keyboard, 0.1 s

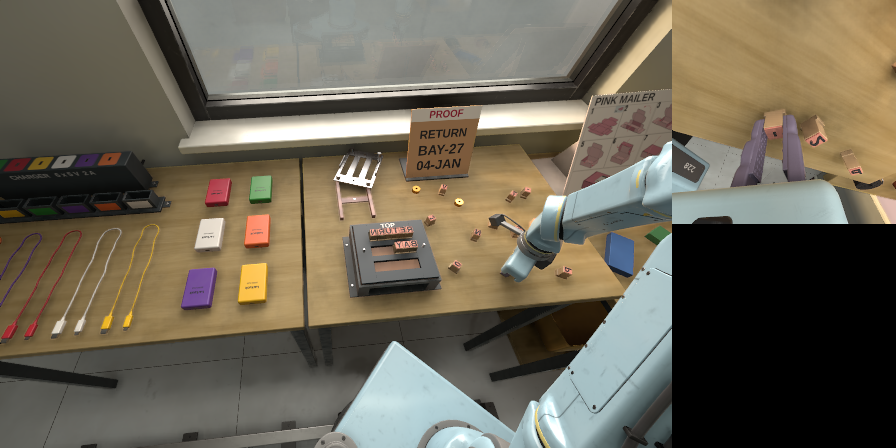R 425 603 296, 1 100 0, 70 -1 71, 18. Base. Camera 628, 0 82 57, 100 0 0

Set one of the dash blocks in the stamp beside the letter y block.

> x6
